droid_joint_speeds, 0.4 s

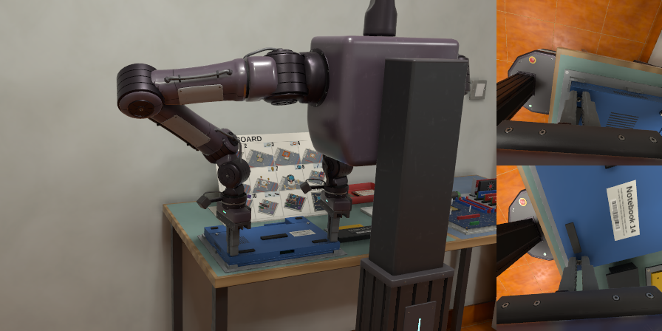R joints 77 11 -117 119 -69 -26 116, 233 -24 45, 1 0 -100, 98 -18 1, 7. L joints 73 79 -120 133 -55 -32 51, 231 276 44, 0 0 -100, 99 11 0, 8. Torso joints 803. Base. Camera -911 690 570, 90 -36 -24, -36 -93 2

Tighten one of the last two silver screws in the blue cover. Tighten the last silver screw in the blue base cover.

[-0.16, 0.06, 0.15, -0.03, -0.16, -0.08, 1.25, 0.80, 0.06, -0.01, -0.06, -0.01, 0.01, 0.02, -1.28, 0.80, 0.000, 0.000, 0.000, 0.000]
